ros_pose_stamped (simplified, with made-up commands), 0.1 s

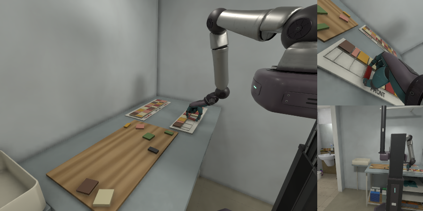R 404 -276 833, 16 0 -99, 99 0 16, 28, tips 15 16 124, 15 75 125, 6 45 63, -10 43 56, -22 42 51. Base. Camera 211 548 1212, 44 -83 -35, -88 -48 2
pose: {position: {x: 0.4041, y: -0.2763, z: 0.8327}, orientation: {x: 0.706, y: 0.704, z: 0.058, w: 0.058}}
gripper: {position: 0.0284}
thumb: {thumb_x: 0.0145, thumb_y: 0.0164, thumb_z: 0.1242}
index: {index_x: 0.0147, index_y: 0.0749, index_z: 0.1253}
middle: {middle_x: 0.0061, middle_y: 0.0446, middle_z: 0.0630}
ring: {ring_x: -0.0102, ring_y: 0.0429, ring_z: 0.0562}
little: {little_x: -0.0217, little_y: 0.0417, little_z: 0.0510}
base: {forward: 0.0000, left: 0.0000, turn_left: 0.000}

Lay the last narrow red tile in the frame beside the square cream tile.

pose: {position: {x: 0.4043, y: -0.2763, z: 0.8318}, orientation: {x: 0.706, y: 0.704, z: 0.058, w: 0.057}}
gripper: {position: 0.0375}
thumb: {thumb_x: 0.0146, thumb_y: 0.0084, thumb_z: 0.1242}
index: {index_x: 0.0147, index_y: 0.0849, index_z: 0.1253}
middle: {middle_x: 0.0061, middle_y: 0.0436, middle_z: 0.0660}
ring: {ring_x: -0.0102, ring_y: 0.0419, ring_z: 0.0582}
little: {little_x: -0.0209, little_y: 0.0409, little_z: 0.0518}
base: {forward: 0.0001, left: 0.0000, turn_left: 0.000}
